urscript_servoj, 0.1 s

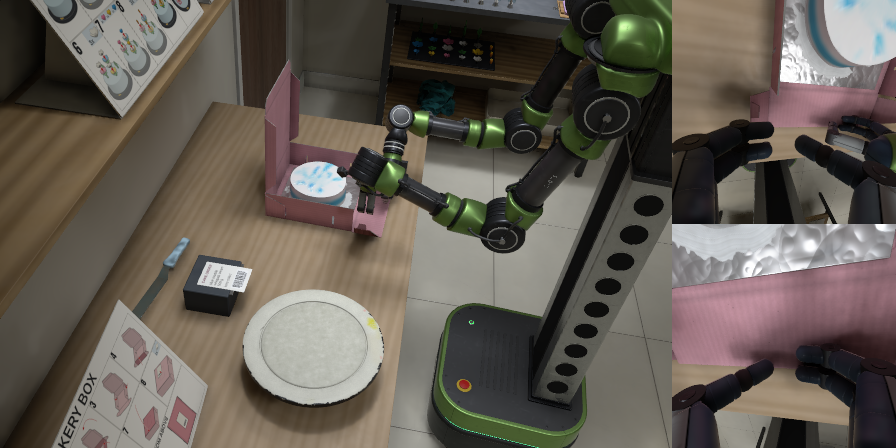R joints -8 7 88 51 -88 99, 502 -44 6, -1 20 -98, 3 -98 -20, 21, tips 0 -19 129, 12 20 131, -12 18 132. L joints 0 12 100 54 -102 108, 532 105 112, 1 -21 -98, 3 -98 21, 20, tips 0 19 129, 12 -18 131, -12 -18 131. Torso joints 642. Base. Camera 360 1401 1221, 14 -72 -68, -97 -24 5
servoj([-0.1479, 0.1261, 1.5413, 0.8926, -1.5417, 1.7231]) # right
rq_move(213) # right
set_thumb([0.000, -0.019, 0.129]) # right
set_index([0.012, 0.020, 0.131]) # right
set_middle([-0.012, 0.018, 0.132]) # right
servoj([-0.0009, 0.2049, 1.7475, 0.9346, -1.7742, 1.8935]) # left
rq_move(214) # left
set_thumb([0.000, 0.019, 0.129]) # left
set_index([0.012, -0.018, 0.131]) # left
set_middle([-0.012, -0.018, 0.131]) # left
set_torso([0.642])
set_base([0.000, 0.000, 0.0000])

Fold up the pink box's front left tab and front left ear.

servoj([-0.1470, 0.1195, 1.5533, 0.8986, -1.5426, 1.7282]) # right
rq_move(209) # right
set_middle([-0.012, 0.021, 0.135]) # right
servoj([-0.0022, 0.2060, 1.7614, 0.9366, -1.7821, 1.9056]) # left
set_torso([0.665])
set_base([0.000, 0.000, 0.0003])
